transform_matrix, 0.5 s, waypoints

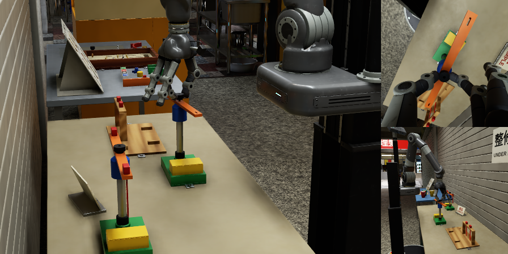R 331 -250 247, 0 0 -100, 89 45 0, 21, tips 0 -24 175, 30 98 175, 0 20 178, -30 102 174. Base. Camera 785 1474 714, -26 -92 -31, -96 27 -1
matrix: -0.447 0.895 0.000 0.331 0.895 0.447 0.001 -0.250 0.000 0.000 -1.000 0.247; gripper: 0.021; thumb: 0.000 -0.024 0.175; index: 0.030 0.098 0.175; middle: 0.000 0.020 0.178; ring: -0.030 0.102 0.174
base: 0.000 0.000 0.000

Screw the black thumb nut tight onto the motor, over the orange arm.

matrix: -0.268 0.963 0.001 0.331 0.963 0.268 0.000 -0.250 0.000 0.001 -1.000 0.245; gripper: 0.006; thumb: 0.000 -0.011 0.171; index: 0.030 0.099 0.174; middle: 0.000 0.000 0.170; ring: -0.030 0.108 0.170
